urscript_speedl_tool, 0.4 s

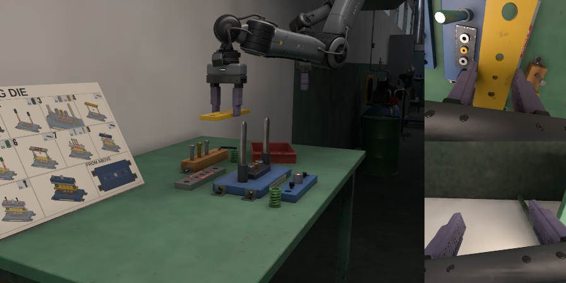R 415 93 1868, 0 100 0, -27 0 -96, 94. L 37 117 1088, 0 100 0, -89 0 47, 50. Base. Camera 1160, 0 18 98, 100 0 0

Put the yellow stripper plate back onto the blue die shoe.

speedl(in_tool([0.000, 0.000, 0.000, 0.00, 0.00, 0.00]), a=5) # right
rq_move(0) # right
speedl(in_tool([-0.046, -0.161, -0.015, 0.00, 0.00, 0.00]), a=5) # left
rq_move(147) # left
set_base([0.000, 0.000, 0.000])
